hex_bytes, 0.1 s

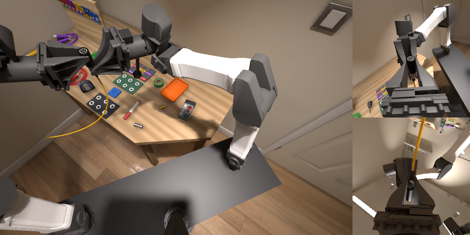R -226 286 311, -85 -11 -52, 49 20 -85, 17. L -221 229 302, 91 25 33, 29 17 -94, 22. Camera 689, 0 87 49, 100 0 0

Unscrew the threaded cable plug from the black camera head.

8007FD8008EF80A7FCD37800800800800800800D73
